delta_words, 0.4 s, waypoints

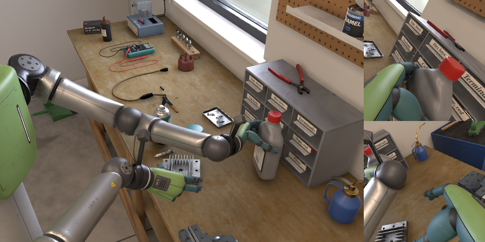R -12 721 704, 20 62 76, 91 17 -38, 96, tips 15 -13 123, 24 104 125, 7 106 126, -10 40 66, -21 39 60. L 273 731 875, 93 37 6, 7 -1 -100, 96, tips 13 11 122, 20 -114 118, 3 -112 123, -14 -110 121, -28 -106 101. Camera 887, 0 60 80, 100 1 0

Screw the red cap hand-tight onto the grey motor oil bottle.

R left 7 down 88 away 113 tipaway 12 ccw 19 tipright 13 close 1t500500501i500501500m500500500r500500499l501500499 L right 14 down 20 away 8 tipaway 1 ccw 3 close 2t501481502i500505502m502516502r502513503l500499499
